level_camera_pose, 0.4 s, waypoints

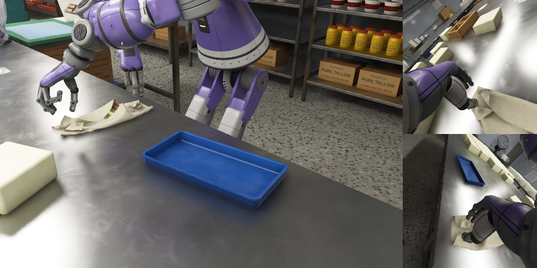R -200 406 1091, 0 100 1, 26 1 -96, 34, tips 15 22 124, 24 72 125, 6 71 125, -10 40 66. L -380 398 929, 1 100 0, 99 -1 15, 35, tips 15 -22 124, 23 -71 125, 6 -72 125, -10 -40 66. Base. Camera 466, 0 46 89, 100 0 0
R450601523500600501526501404034t500500500i500500500m500500500r500500500 L405599482501600500599499515035t500500500i500500500m500500500r500500500 B500500500

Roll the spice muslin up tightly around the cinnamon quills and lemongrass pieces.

R451602522500600501474501403034 L406598479500600500579500561035m500499500
